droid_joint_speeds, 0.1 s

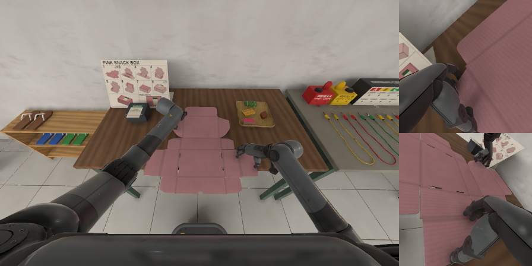R joints -11 36 -10 120 51 -65 -30, 446 -241 798, 1 0 -100, 65 76 1, 80, tips 16 -2 123, 28 95 125, 6 93 124, -17 95 121. L joints 38 13 -28 63 16 -65 30, 689 139 800, -14 0 -99, -99 2 14, 30, tips 17 -15 108, 27 -78 109, 6 -44 75, -13 -40 67. Torso joints 677. Base. Head 0 52. Camera 123 1 1426, 62 0 -78, 0 -100 0

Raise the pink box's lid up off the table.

[0.02, -0.01, -0.01, -0.05, 0.01, 0.02, -0.02, 0.16, 0.000, 0.000, 0.000, 0.000, 0.000, 0.000, 0.000, 0.000, 0.000, 0.000, 0.000, 0.000, -0.11, 0.07, 0.08, 0.49, -0.05, -0.39, 0.06, 0.69, 0.000, 0.000, 0.000, 0.000, 0.000, 0.000, 0.000, 0.000, 0.000, 0.000, 0.000, 0.000, 0.000, 0.000, 0.000, 0.00, 0.00, 0.00]
